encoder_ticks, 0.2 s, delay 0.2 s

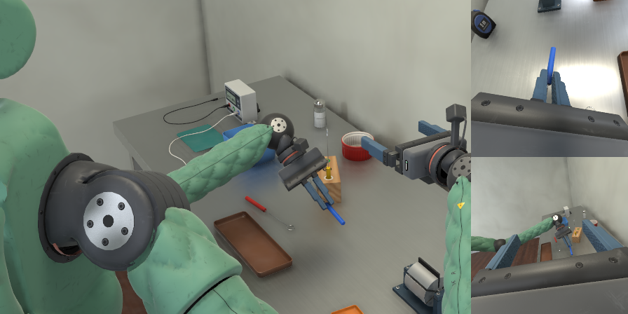R joints -31 53 48 127 -52 49 -47, 537 -511 420, 66 74 -7, 74 -67 -4, 110. L joints 44 -8 -36 63 69 -90 77, 797 -293 77, -34 -69 -64, -64 67 -37, 9. Torso joints 790. Camera -671 -771 1090, 79 37 -49, 39 -92 -8
1698,2657,2594,3498,1451,2602,1513,110,2546,1953,1637,2766,2828,1021,2928,9,790

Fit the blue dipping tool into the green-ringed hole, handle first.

1698,2657,2594,3498,1451,2603,1513,110,2542,1987,1626,2848,2794,1081,2798,0,790
